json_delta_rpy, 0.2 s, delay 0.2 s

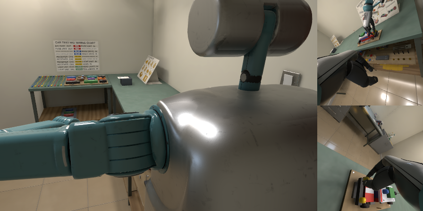R 567 -39 65, 23 -8 -97, 46 89 3, 2, tips 16 35 124, 16 59 126, 7 44 66. L 436 276 108, 0 -1 -100, -70 71 -1, 11, tips 15 -29 124, 15 -64 125, 7 -44 74. Base. Camera -263 300 600, 88 -32 -35, -33 -94 4

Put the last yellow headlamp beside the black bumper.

{"right": {"position": {"x": 4.0, "y": -2.9, "z": -1.0}, "grip": 0.00}}
